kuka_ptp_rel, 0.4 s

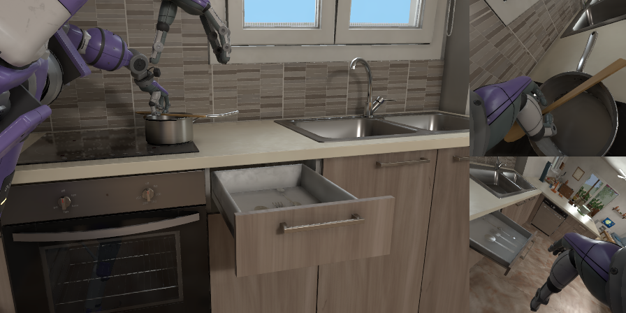R joints 157 17 -78 118 -83 100 -78, 353 42 460, 0 0 -100, 100 0 0, 96, tips 15 -12 123, 21 106 124, 4 106 125, -13 107 122. L joints 56 114 -56 78 98 -38 33, 327 737 257, 1 -1 -100, -59 -81 0, 11, tips 18 -30 106, 17 -65 108, 6 -45 63, -10 -43 56. Torso joints 407. Camera 268 -642 456, 23 94 -25, 97 -24 -2

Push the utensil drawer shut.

L: PTP_REL {A1 0.11, A2 0.32, A3 0.49, A4 -0.01, A5 0.27, A6 -0.64, A7 -0.34}
L: GRIP(12.6)
L: SET_thumb({thumb_x -1.0, thumb_y 1.0, thumb_z 0.2})
L: SET_middle({middle_x 0.0, middle_y 0.6, middle_z 8.0})
L: SET_ring({ring_x 0.0, ring_y 2.4, ring_z 6.8})
